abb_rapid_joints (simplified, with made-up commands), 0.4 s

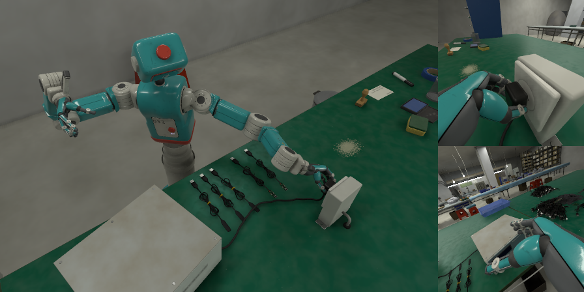R joints 97 48 -29 104 -93 75 -92, 388 -99 308, 12 92 -36, 99 -13 0, 63, tips 10 -8 81, 14 69 82, 3 70 83, -8 70 80, -19 69 68. L joints 56 72 -24 64 9 -80 131, 341 582 96, 53 59 -61, 70 -71 -6, 30, tips 8 -11 82, 11 -50 82, 2 -50 83, -9 -50 80, -18 -46 72. Torso joints 165. Camera 895 327 760, -71 -10 -70, -14 99 0
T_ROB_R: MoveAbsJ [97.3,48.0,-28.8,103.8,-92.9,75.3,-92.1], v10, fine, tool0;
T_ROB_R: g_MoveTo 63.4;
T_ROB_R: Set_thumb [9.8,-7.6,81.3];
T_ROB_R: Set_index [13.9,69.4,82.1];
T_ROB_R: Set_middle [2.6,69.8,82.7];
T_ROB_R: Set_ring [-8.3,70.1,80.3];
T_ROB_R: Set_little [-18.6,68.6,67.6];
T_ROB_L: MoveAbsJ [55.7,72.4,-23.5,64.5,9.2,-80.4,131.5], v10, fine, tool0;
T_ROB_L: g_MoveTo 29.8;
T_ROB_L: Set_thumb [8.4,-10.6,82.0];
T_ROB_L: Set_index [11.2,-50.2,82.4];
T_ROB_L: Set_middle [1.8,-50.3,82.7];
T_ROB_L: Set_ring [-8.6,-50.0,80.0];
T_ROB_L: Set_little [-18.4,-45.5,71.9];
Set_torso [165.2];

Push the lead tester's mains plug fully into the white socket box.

T_ROB_R: MoveAbsJ [97.3,47.7,-29.1,103.5,-93.2,75.2,-92.3], v10, fine, tool0;
T_ROB_L: MoveAbsJ [59.6,69.7,-24.5,59.4,6.4,-77.5,129.9], v60, fine, tool0;
T_ROB_L: g_MoveTo 15.2;
T_ROB_L: Set_thumb [15.5,-53.0,58.1];
T_ROB_L: Set_index [13.5,-24.1,72.6];
T_ROB_L: Set_middle [3.1,-36.0,78.5];
T_ROB_L: Set_ring [-7.7,-43.5,78.9];
T_ROB_L: Set_little [-18.4,-44.0,71.9];
